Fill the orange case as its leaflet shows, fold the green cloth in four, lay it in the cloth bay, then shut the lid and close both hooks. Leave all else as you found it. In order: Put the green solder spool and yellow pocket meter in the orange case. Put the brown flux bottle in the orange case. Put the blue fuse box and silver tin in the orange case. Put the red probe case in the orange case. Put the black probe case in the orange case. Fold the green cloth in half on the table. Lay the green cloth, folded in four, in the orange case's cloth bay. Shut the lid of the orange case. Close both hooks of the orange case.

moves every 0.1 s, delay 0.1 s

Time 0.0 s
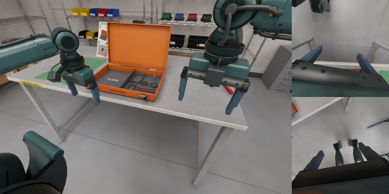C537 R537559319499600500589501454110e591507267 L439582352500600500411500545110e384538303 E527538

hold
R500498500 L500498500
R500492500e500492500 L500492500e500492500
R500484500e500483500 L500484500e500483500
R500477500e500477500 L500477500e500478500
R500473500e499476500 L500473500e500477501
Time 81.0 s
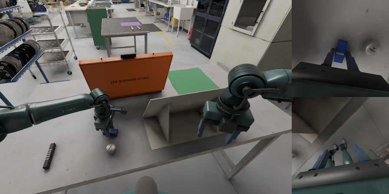C539 R553595313500600500596500471075e619529279 L454637347499600500487500401035e400563297 E500540

hold
L500500500500500500496
hold
L500500500500500500496
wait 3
R490502501501497500500 L500488500
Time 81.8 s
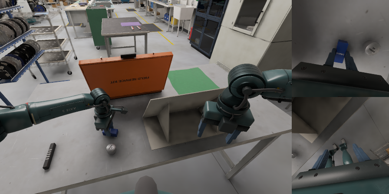C539 R553595313500600500596500471075e619529279 L454637347499600500487500401029e401563297 E500540

R478503502502494500500 L499477500500499500500
R465505503502492500500 L494472500500494500500
R457506504503490500500 L488474498500485500500
R450507505504487501500e461497536 L483478498500472499500
R446508506504486501500e455497536 L479483497499462499500
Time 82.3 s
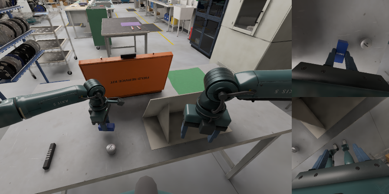C539 R537597314500600504599501484075e610528290 L451625346499600501502501400029e397559296 E500540

R444509506504486500500e452499534 L475487497499457500500
R443509506504486501500e449504530 L474488497500456500500
R443508506504486501500e450503525 L473488496500455500500
R444508505504486501500 L473488496500455499500
R443508505505486501500 L473488496499455499500
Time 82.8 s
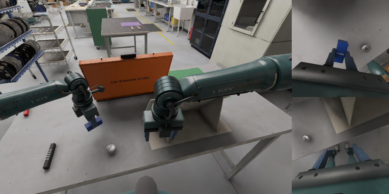C539 R507602318498599511599501510075e584529307 L437618344499600500573501432029e388556290 E500540

R443508506505486501500 L473488496499455499500
R444510507504485501500 L473488496499455500500
R445512508504485501500 L473489496500456500500
R447517511504485501500 L474488497500456500500
R450520513505485501500 L474488497500456500500
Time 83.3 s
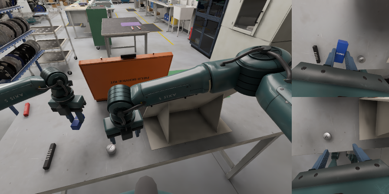C539 R477607321493598517593501537075e556534313 L423612342500600500600500507029e380554282 E500540

R458522514504487502500 L474488497499455500500
R466522514503489502500 L473489496499455499500
R477518512502492502500 L473488496500455499500
R485513509502495501500 L474488496500456500500
R494507506501497501500 L474488497500456500500e492492488
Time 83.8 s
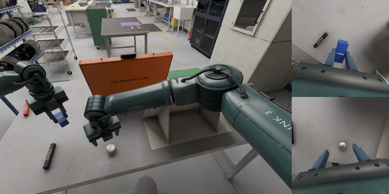C539 R458618328487597520584500555075e536544310 L408605340500600500556500583029e374551273 E500540

R499503502 L473488497500456500500e493490490
L473488496499455500500
L474488496499455500500
L473488497500456500500
L474488497500457500500
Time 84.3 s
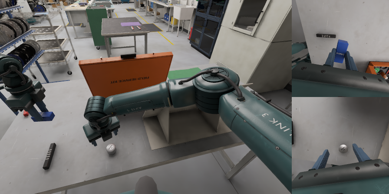C539 R457619328486597520583500556075e536544310 L395599338500600500485500599029e371547268 E500540

R500500500 L477490497500461499500
L481492497500467500500
L489495499500481500500
L496498500500493500500
hold
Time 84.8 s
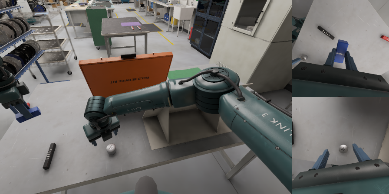C539 R457619328486597520583500556075e536544310 L385595337500600500435500576029e369546264 E500540

hold
R502508498500500500496
R505516497
R507523497501500500496
R508525497
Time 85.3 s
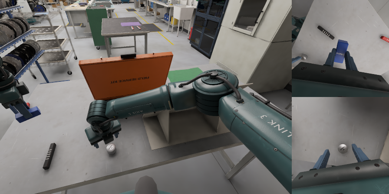C539 R459625327486597521583500556067e537547310 L385595337500600500435500576029e369546264 E500540

R505523497500500500496
R503519498
R501516499
R501514500
R500509500
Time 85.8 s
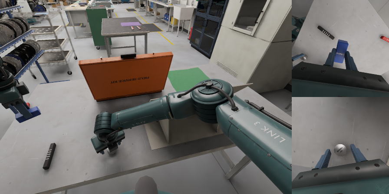C539 R461634326486597521583500556063e537552310 L385595337500600500435500576029e369546264 E500540

hold
hold
R500499500500500500496
hold
hold
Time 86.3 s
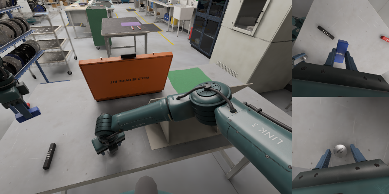C539 R460636326486597521583500556059e536553309 L385595337500600500435500576029e369546264 E500540

R500500500500500500496
hold
R500500500500500500496
hold
R500500500500500500496
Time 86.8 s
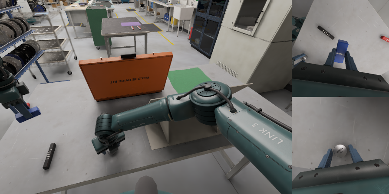C539 R460636326486597521583500556051e536553309 L385595337500600500435500576029e369546264 E500540

hold
R500500500500500500496
hold
R500500500500500500496
hold
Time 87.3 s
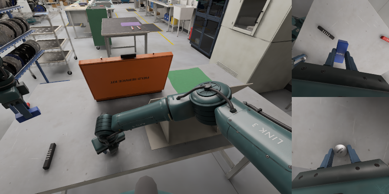C539 R460636326486597521583500556040e537553309 L385595337500600500435500576029e369546264 E500540

R500500500500500500496
hold
hold
R500500500500500500506
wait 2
R500489500 L506500497500516500500
R502478499500501500500 L512500495500533500500
R508472495500504500500 L514499494500541501500
R517472490500508500500 L514499494500543501500
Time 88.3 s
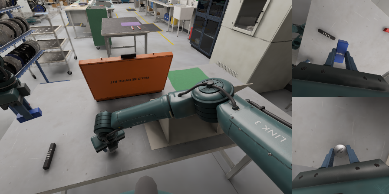C539 R461631326486597521583500556039e538550310 L388595336500600500455500589029e369546264 E500540

R529476482500515500500 L513500494500544500500
R540482475500521500500 L512500494500544500500
R547486470500524499500 L512500495501544500500
R550486468500525499500 L512500495501544501500
R551486468500526500500 L515500493500542501500e499498498
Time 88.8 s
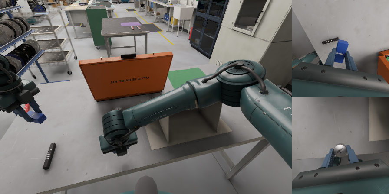C539 R477619316492597524596500529039e550540313 L394595333500600500533500595029e369546263 E500540

R552486468499527500500 L518500492500539500500e500495501
R553486470499527499500 L522500491500539500500e500499500
R553485474499527499500 L523500490500541500500e501502502
R556484482500528499500 L519500491500543501500e501501502
R558483491500529500500 L515500494500543500500e500499501
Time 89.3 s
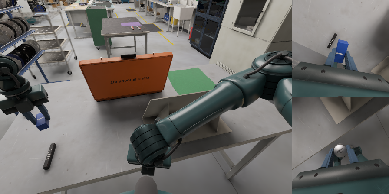C539 R504612300504597525598501482039e569535312 L404595329500600500589500546029e369546263 E500540

R558483503500529500500 L513500495500543500500
R557484513499528499500 L513500495500543500500
R555484520499527499500e556488468 L513500494500544501500
R554484523500527500500e553489463 L514500493500544501500
R553484525500526500500 L515500493500544500500
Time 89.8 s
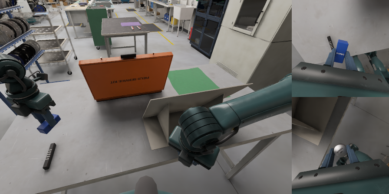C539 R534603302515597519577500436039e598530300 L412595326500600500595500469029e369546264 E500540

R552484525500525499500 L516500493500544500500
R546486522500522499500 L517500492500544500500
R539488518500519500500 L518500492500544500500
R530491514500515500500 L519500492500545500500
R521493511501510499500 L519500492501544500500
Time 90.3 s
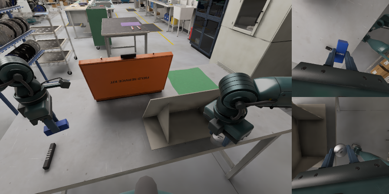C539 R560595314521597510543500410039e617528282 L421595322500600500542500409029e370547266 E500540

R510497506501505499500 L517500492501544500500e503498506
R503499502 L514500493500544501500
L513500494500544501500
L513500495500544500500
L513500494500544500500
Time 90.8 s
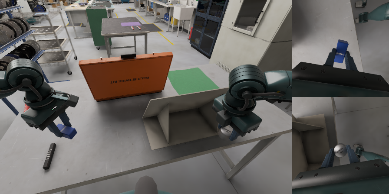C539 R566593317523597509534501406039e619529279 L429595318500600500463500407029e372547270 E500540

L513500494500544500500
L514500494500545500500
L514500494500545501500
L514500494501544501500e504498508
L515500493501543500500
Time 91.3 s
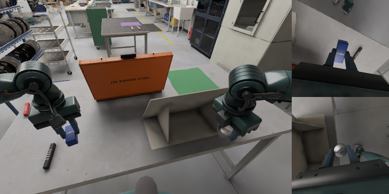C539 R566593317523597509534501406039e619529279 L436595315500600499407500464029e374548274 E500540

L514500494500539500500
L512500495500533500500
L507500497500520500500
hold
hold
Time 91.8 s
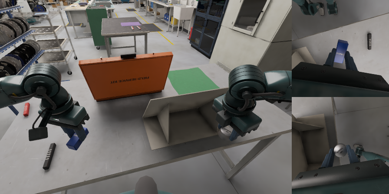C539 R566593317523597509534501406039e619529279 L443595312500600500403500526029e376548278 E500540

hold
L500500500500500500500
B499498501
B499495501
B498492502
B497489503
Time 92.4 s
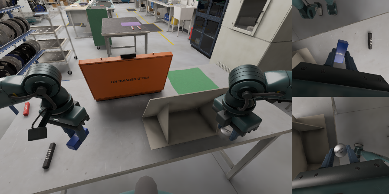C539 R566593317523597509534501406039e619529279 L443595312500600500404500526029e376548278 E500540

B496486504
B496484504
B495482505
B494479506
B494476507
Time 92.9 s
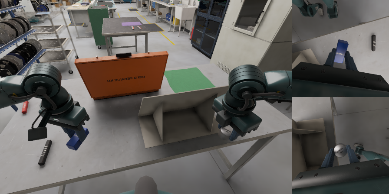C539 R566593317523597509534501406039e618529279 L443595312500600500404500526029e376548278 E500540

B494474507
B493473507
B492471508
B491469509
B491466510
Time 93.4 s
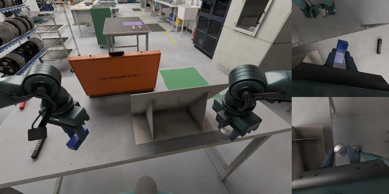C539 R566593317523597509534501406039e618529279 L443595312500600500404500526029e375548279 E500540

B491465510
B491464510
B490463510
B490462510
B490461511
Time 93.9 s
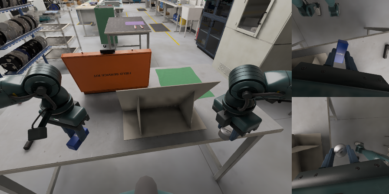C539 R566593317523597509534501406039e617529279 L443595312500600500404500526029e375548279 E500540

B490460511
B489459511
B489459511
B489459512
B489460512
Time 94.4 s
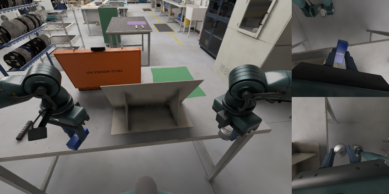C539 R566593317523597509534501406039e617529279 L443595312500600500404500526029e374548279 E500540

B489460511
B490460511
B490460511
R500500500 B490461511
B490462510
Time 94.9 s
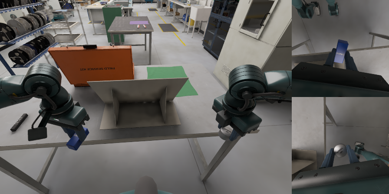C539 R566593317523597509534501406039e617529279 L443595312500600500404500526029e375548279 E500540

B490464510
B491465510
B491467509
B492468509
B492470509
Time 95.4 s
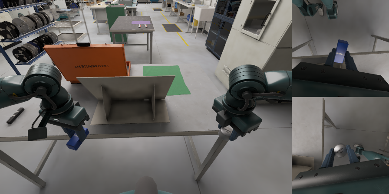C539 R566593317523597509534501406039e617529279 L443595312500600500404500526029e375548279 E500540

B493471508
B493474507
B493476506
B494479506
B495481506
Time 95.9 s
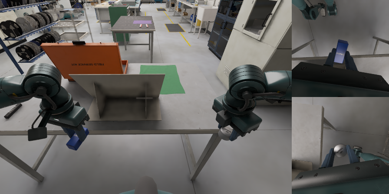C539 R566593317523597509534501406039e618529279 L443595312500600500404500526029e375548278 E500540

B496483505
B496485504
B497488503
B497491502
B498494501
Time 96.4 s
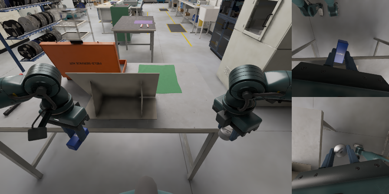C539 R566593317523597509534501406039e618529279 L443595312500600500404500526029e376548278 E500540

hold
B500498500
B501497497
B502493493
B503488488
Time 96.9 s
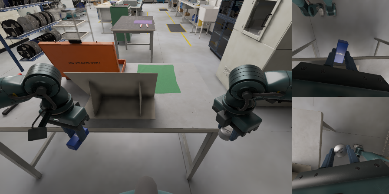C539 R566593317523597509534501406039e619529279 L443595312500600500404500526029e376548277 E500540

B504483484
B505479480
B506476476
B507473473
B507470470
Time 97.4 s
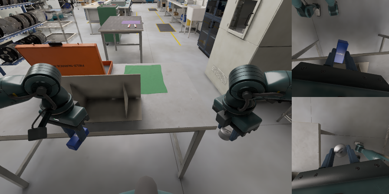C539 R566593317523597509534501406039e617529279 L443595312500600500404500526029e375548276 E500540

B508467467
B508465465
B509463463
B509462462
B509461461
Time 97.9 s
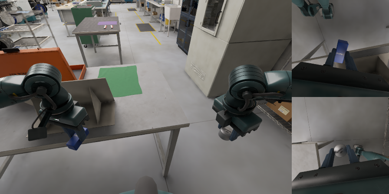C539 R566593317523597509534501406039e616529280 L443595312500600500404500526029e374548275 E500540

B509461461
B509461461
B508462462
B508463463
B508464464
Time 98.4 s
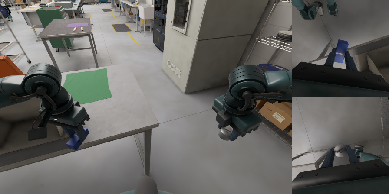C539 R566593317523597509534501406039e616529280 L443595312500600500404500526029e374548275 E500540

B508466466
B508469469
B507472472
B506476475
B505479479
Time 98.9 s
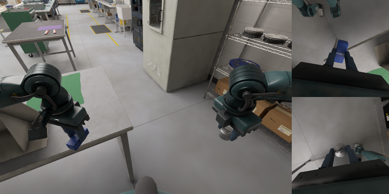C539 R566593317523597509534501406039e619529278 L443595312500600500404500526029e376548278 E500540

B504483483
L499500500 B503486486
B502491490
B502495495
B503497498
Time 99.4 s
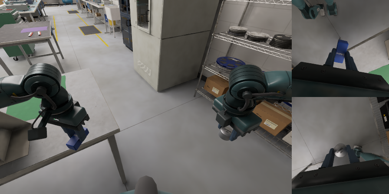C539 R566593317523597509534501406039e619529279 L443595312500600500404500526029e376548278 E500540

B509495495
B519489489
B531482482
B540476477
B547472473
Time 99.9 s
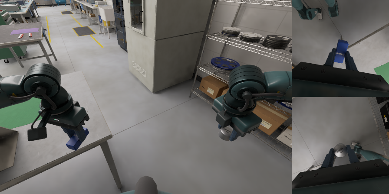C539 R566593317523597509534501406039e617529278 L443595312500600500404500526029e375548275 E500540

B551469470
B555467468
B557465467
B556466467
B553467468
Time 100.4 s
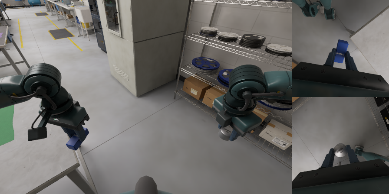C539 R566593317523597509534501406039e617529277 L443595312500600500404500526029e374548273 E500540

B549470471
B543474475
B535479480
B526485485
R499498498500500500500 B517491490
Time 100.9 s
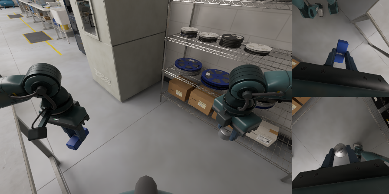C540 R566593317523597509534501406039e618529277 L443595312500600500404500526029e375548275 E500540

R499499499
hold
hold
hold
hold
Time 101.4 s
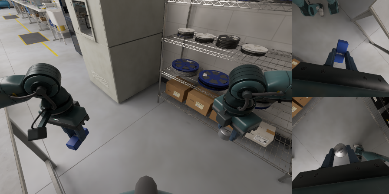C539 R566593317523597509534501406039e619529279 L443595312500600500404500526029e377548278 E500540

hold
hold
hold
B503500502
B508501504
B514502507
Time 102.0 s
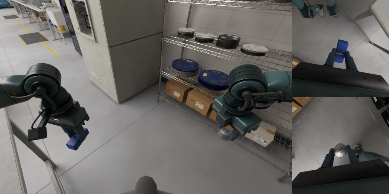C539 R566593317523597509534501406039e619529279 L443595312500600500404500526029e376548278 E500540

B519502509
B524503512
B529504515
B534504517
B539504520
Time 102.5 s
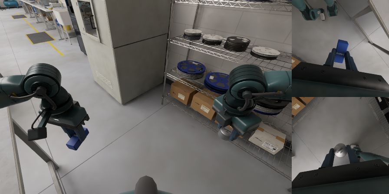C539 R566593317523597509534501406039e618529282 L443595312500600500404500526029e376548279 E500540

B544505522
B548506524
B552507526
B555508528
B559508530
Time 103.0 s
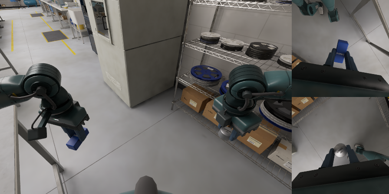C539 R566593317523597509534501406039e619529279 L443595312500600500404500526029e376548278 E500540

B562508532
B566509533
B568510534
B570510535
B571510536
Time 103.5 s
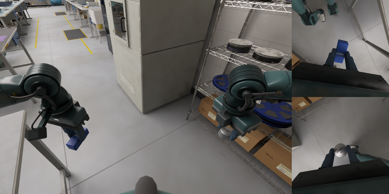C539 R566593317523597509534500406039e619529279 L443595312500600500404500526029e376548278 E500540

B573510537
B575510538
B575510538
B575511538
B575511538
